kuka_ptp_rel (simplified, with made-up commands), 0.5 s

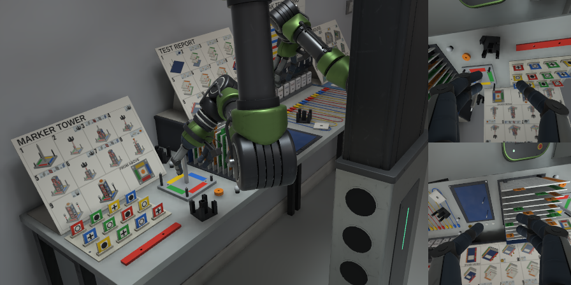R joints 13 -19 140 -36 -98 -109, 348 -341 285, 22 1 -98, 4 100 2, 56, tips 0 -37 146, 12 36 147, -12 36 147. L joints -42 -24 121 -46 -98 -60, 348 121 170, 37 -8 -92, 23 97 1, 58, tips 0 38 146, 12 -37 147, -12 -37 147. Torso joints 845. Base. Camera -380 841 715, 60 -68 -43, -77 -64 -6

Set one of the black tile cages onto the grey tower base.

R: PTP_REL {A1 23.07, A2 6.79, A3 -8.48, A4 6.21, A5 9.20, A6 -5.21}
R: GRIP(43.1)
R: SET_thumb({thumb_x 0.0, thumb_y 4.0, thumb_z -0.5})
R: SET_index({index_x 0.0, index_y -3.3, index_z -0.5})
R: SET_middle({middle_x 0.0, middle_y -3.3, middle_z -0.5})
L: PTP_REL {A1 -7.06, A2 3.44, A3 -16.35, A4 -0.74, A5 5.58, A6 17.64}
L: GRIP(47.6)
L: SET_thumb({thumb_x 0.0, thumb_y 0.6, thumb_z 1.2})
L: SET_index({index_x 0.0, index_y 1.2, index_z 1.2})
L: SET_middle({middle_x 0.0, middle_y 1.2, middle_z 1.2})
